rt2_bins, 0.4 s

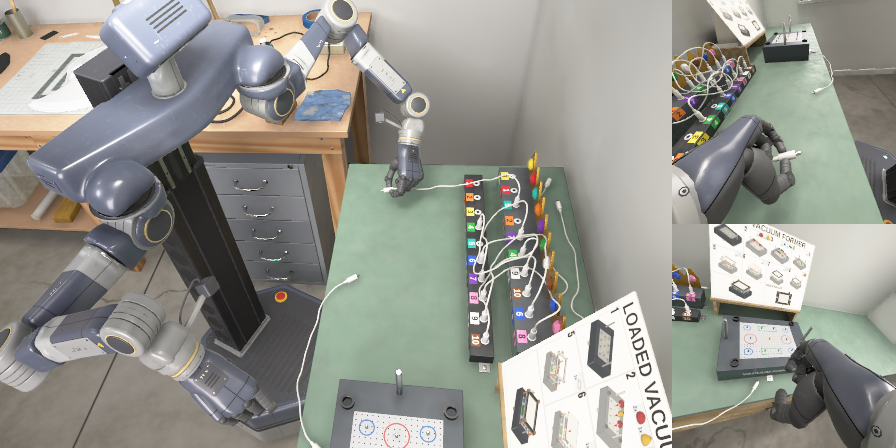R 439 -353 258, 5 25 -97, 99 -17 0, 17, tips 17 25 106, 17 69 108, 7 44 74, -10 40 66, -22 39 59. L 332 324 54, -34 -36 -87, -73 69 0, 1, tips 18 -34 106, 19 -56 108, 7 -45 62, -10 -42 56, -22 -42 51. Base. Camera 792 -530 1032, -41 53 -74, 85 51 -11

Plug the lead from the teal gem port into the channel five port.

0 128 128 128 128 128 128 209 128 128 128 128 128 128 128 128 128 128 128 128 128 128 128 141 124 135 133 96 125 254 128 128 128 128 128 128 128 128 128 128 128 128 128 128 128 128 128 128
